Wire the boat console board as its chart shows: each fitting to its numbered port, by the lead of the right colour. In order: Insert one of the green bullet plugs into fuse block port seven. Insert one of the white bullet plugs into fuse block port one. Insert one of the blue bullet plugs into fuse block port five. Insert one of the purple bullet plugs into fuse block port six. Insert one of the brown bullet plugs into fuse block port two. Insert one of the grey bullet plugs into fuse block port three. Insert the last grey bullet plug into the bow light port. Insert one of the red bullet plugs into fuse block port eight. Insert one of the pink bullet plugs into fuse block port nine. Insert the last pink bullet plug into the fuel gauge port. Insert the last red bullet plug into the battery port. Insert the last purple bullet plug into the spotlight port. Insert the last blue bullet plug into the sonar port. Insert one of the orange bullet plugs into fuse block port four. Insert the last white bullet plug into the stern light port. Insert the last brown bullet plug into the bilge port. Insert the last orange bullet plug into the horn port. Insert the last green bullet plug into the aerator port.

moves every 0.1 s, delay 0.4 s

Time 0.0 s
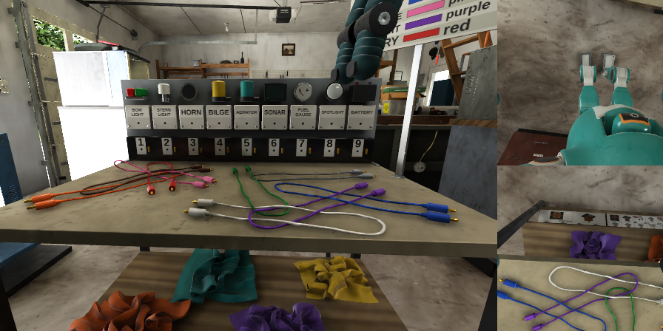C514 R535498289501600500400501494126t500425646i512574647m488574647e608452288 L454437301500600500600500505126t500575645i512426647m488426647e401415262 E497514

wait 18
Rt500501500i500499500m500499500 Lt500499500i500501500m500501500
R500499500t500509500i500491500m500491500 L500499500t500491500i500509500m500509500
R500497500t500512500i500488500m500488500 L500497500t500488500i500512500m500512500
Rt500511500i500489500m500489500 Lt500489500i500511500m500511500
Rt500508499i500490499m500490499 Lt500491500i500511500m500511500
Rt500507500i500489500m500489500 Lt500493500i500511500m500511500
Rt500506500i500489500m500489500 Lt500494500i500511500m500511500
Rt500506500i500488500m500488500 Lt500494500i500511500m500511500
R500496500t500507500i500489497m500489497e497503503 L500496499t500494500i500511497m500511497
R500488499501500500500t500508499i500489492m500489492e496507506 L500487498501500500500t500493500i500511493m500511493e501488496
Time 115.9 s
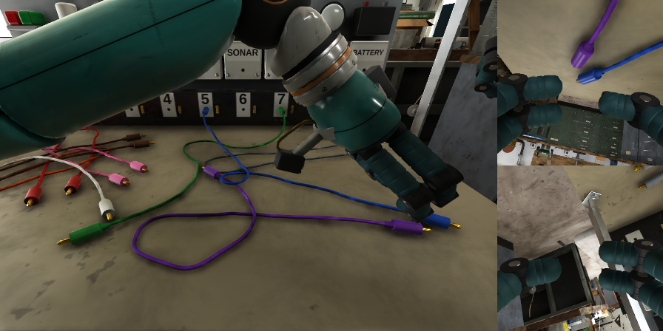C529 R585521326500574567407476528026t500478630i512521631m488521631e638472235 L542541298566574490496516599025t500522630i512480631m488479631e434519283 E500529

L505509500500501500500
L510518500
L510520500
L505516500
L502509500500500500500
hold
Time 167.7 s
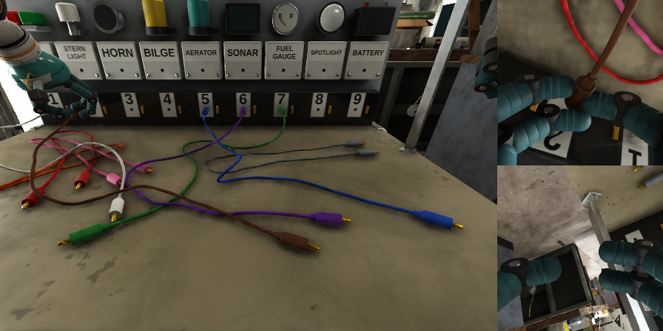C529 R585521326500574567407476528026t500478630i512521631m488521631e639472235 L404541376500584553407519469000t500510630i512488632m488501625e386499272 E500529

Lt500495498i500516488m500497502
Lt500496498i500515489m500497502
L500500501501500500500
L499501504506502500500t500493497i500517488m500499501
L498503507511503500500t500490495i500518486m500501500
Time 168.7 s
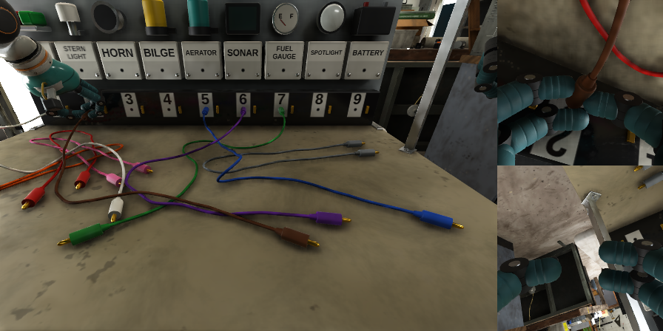C529 R585521326500574567407476528026t500478630i512521631m488521631e639472235 L404543383500579562407522472000t500511630i512489632m488499626e390501274 E500529

L500497503t500489494i500519485
L500496505t500488493i500520484m500502498
L500496506t500486492i500521483m500504498
L500496505t500485491i500522483m500504497
Li500522482
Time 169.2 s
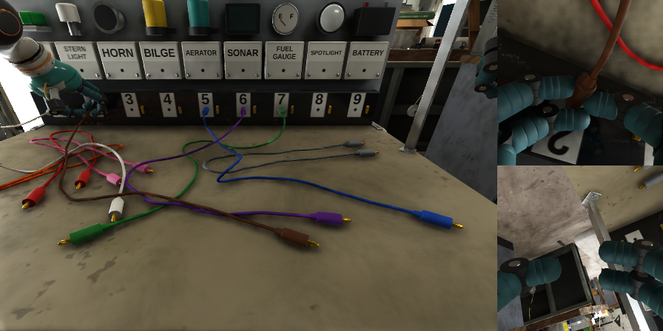C529 R585521326500574567407476528026t500478630i512521631m488521631e639472235 L404543385501578562406522473000t500511630i512489631m488500626e391501275 E500529

Lm500503498
hold
L499497503
L500498495
L500500488500500500500
L500502488
Lt500487493i500521483m500502499
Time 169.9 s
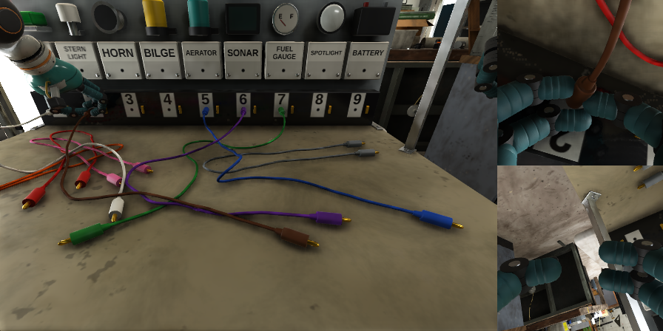C529 R585521326500574567407476528026t500478630i512521631m488521631e639472235 L404542385501579562406522473000t500511630i512489631m488501625e391500276 E500529

Lt500491495i500519485m500499500
Lt500495498i500516488m500497502
Li500515489m500496502
L499500503
L499501505t500492497i500516488m500499501
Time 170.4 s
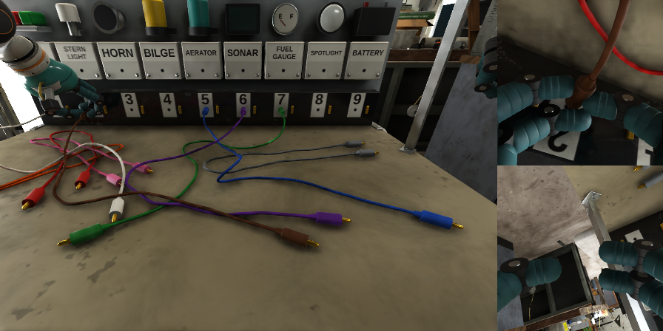C529 R585521326500574567407476528026t500478630i512521631m488521631e639472235 L404542382501578562406522473000t500511630i512489631m488501625e388501272 E500529

L500502506t500491496i500518487m500501500
L500501506t500490495i500518486m500502499
L500499505
L500499504t500489494i500519485
L499499503t500487493i500520485m500502499
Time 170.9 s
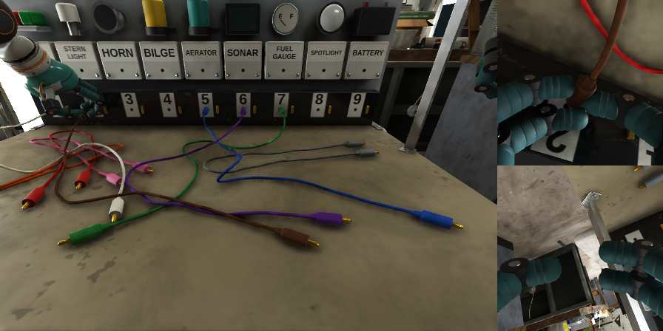C529 R585521326500574567407476528026t500478630i512521631m488521631e638472235 L404543383501579562406522473000t500511631i512489631m488499626e389501273 E500529

L499497503t500486492i500522483m500504498
L499496505t500485491i500522482m500504497
L500495506
L500495506m500503498
hold
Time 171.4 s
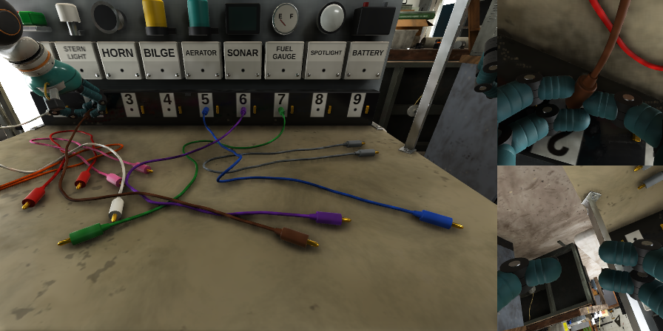C529 R585521326500574567407476528026t500478630i512521631m488521631e638472235 L404543385501579562406522473000t500511630i512489631m488500626e391501275 E500529

hold
L499497506
L499497508t500489494i500518489m500502499
L499497506t500496498i500507496m500501499
L499497505t500501500i500499500m500499500
